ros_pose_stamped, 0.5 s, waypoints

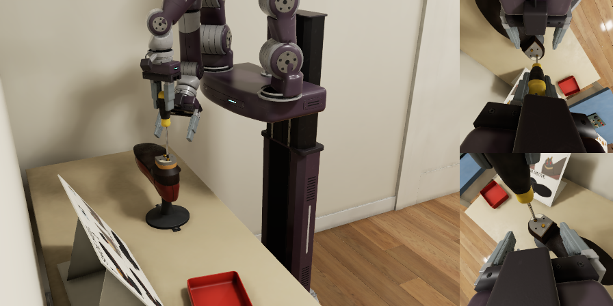R 341 47 278, 54 45 -71, 64 -77 0, 94. L 384 85 389, 1 0 -100, -50 87 0, 29. Base. Camera 897 1264 795, -48 -78 -40, -85 53 -1
right_pose: {position: {x: 0.3414, y: 0.0466, z: 0.2777}, orientation: {x: -0.870, y: -0.316, z: -0.356, w: 0.131}}
right_gripper: {position: 0.0938}
left_pose: {position: {x: 0.3838, y: 0.0846, z: 0.3891}, orientation: {x: -0.259, y: 0.966, z: 0.001, w: 0.004}}
left_gripper: {position: 0.0286}
base: {forward: 0.0000, left: 0.0000, turn_left: 0.000}

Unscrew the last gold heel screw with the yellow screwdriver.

right_pose: {position: {x: 0.3417, y: 0.0465, z: 0.2777}, orientation: {x: -0.870, y: -0.316, z: -0.355, w: 0.131}}
left_pose: {position: {x: 0.3807, y: 0.0866, z: 0.3877}, orientation: {x: -0.756, y: 0.655, z: -0.002, w: 0.005}}
left_gripper: {position: 0.0000}
base: {forward: 0.0001, left: 0.0001, turn_left: 0.000}
